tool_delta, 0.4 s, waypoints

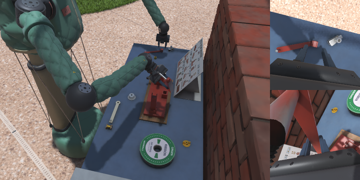R 200 872 935, 71 64 -29, -68 53 -51, 28. L 242 1063 1645, 5 97 25, 98 0 -22, 47. Base. Camera 1131, 0 70 72, 100 0 0

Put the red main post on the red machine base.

R460457488513505450472 L500500500 B500500500
